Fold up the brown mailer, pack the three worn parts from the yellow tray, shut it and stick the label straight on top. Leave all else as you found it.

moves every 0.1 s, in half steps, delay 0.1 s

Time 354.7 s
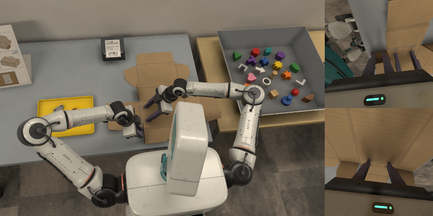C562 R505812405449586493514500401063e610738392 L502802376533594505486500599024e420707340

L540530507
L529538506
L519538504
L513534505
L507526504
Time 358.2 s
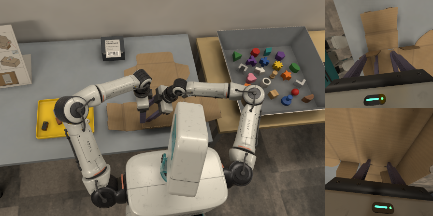C562 R505812405449586493514500401063e610738392 L498794402500600498486502599096e445703356

L495486532
L495452520506500501522
L492462549
L488498586502500501510
L488534595
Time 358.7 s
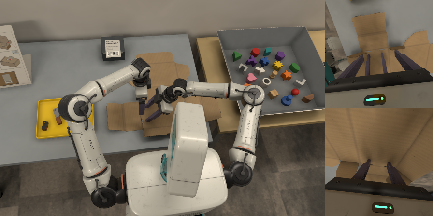C562 R505812405449586493514500401063e610738392 L496789415500600500487500599128e448706360

L489550582
L492558549
L496558519
L500536504
hold
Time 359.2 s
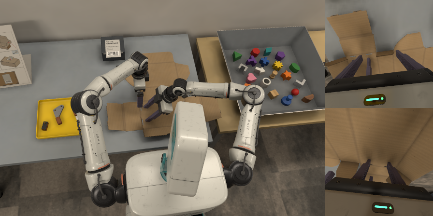C562 R505812405449586493514500401063e610738392 L495802427500600500487500599128e452716368

L500502500
hold
L500504500
L500506493
L500506484
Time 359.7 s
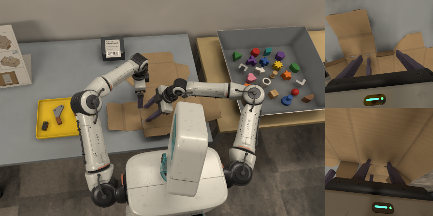C562 R505812405449586493514500401063e610738392 L495802426500600500486500599128e452716367

L502492478
L505478468
L507468457492500498500
L507466446483500497500
L509470438472500497500
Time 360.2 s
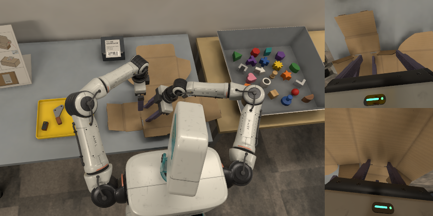C562 R505812405449586493515500401063e610738392 L495794418501600499486501599128e448710363

L510480432463500496500
L510492432465500496500
L509506431470502496500e499504502
L507522434478502498500
L507534441
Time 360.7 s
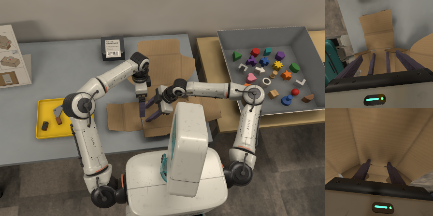C562 R505812405449586493515500401063e610738392 L498789403503598482486518597127e447707361

L504544454499500502500
L501548470509500501483
L497542489504500500500
L495532509493500500465
L493528519
